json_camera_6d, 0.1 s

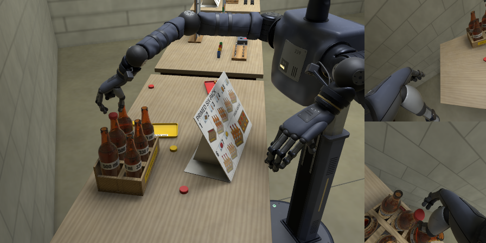R -253 -45 1227, 2 84 54, -100 3 -1, 37, tips 14 21 124, 23 74 125, 6 73 125, -10 43 57, -22 41 51. L 257 79 796, 2 84 54, 94 -20 27, 96, tips 15 12 123, 21 -106 124, 4 -106 125, -13 -107 122, -28 -104 102. Base. Camera 903, -2 -84 -54
{"right": {"position": [-0.253, -0.045, 1.227], "rotation": [0.020, 0.541, -0.841, -1.000, 0.027, -0.006], "gripper": 0.037, "thumb": [0.014, 0.021, 0.124], "index": [0.023, 0.074, 0.125], "middle": [0.006, 0.073, 0.125], "ring": [-0.010, 0.043, 0.057], "little": [-0.022, 0.041, 0.051]}, "left": {"position": [0.257, 0.079, 0.796], "rotation": [-0.338, -0.505, 0.794, 0.941, -0.199, 0.274], "gripper": 0.096, "thumb": [0.015, 0.012, 0.123], "index": [0.021, -0.106, 0.124], "middle": [0.004, -0.106, 0.125], "ring": [-0.013, -0.107, 0.122], "little": [-0.028, -0.104, 0.102]}, "base": [0.000, 0.000, 0.000]}

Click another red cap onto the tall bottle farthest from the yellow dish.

{"right": {"position": [-0.252, -0.067, 1.213], "rotation": [0.021, 0.542, -0.840, -1.000, 0.027, -0.008], "gripper": 0.045, "thumb": [0.015, 0.017, 0.124], "index": [0.023, 0.077, 0.125], "middle": [0.006, 0.077, 0.125], "ring": [-0.010, 0.042, 0.061], "little": [-0.021, 0.040, 0.056]}, "left": {"position": [0.258, 0.079, 0.797], "rotation": [-0.337, -0.505, 0.794, 0.941, -0.198, 0.274], "gripper": 0.096, "thumb": [0.015, 0.012, 0.123], "index": [0.021, -0.106, 0.124], "middle": [0.004, -0.106, 0.125], "ring": [-0.013, -0.107, 0.122], "little": [-0.028, -0.104, 0.102]}, "base": [0.000, 0.000, 0.000]}
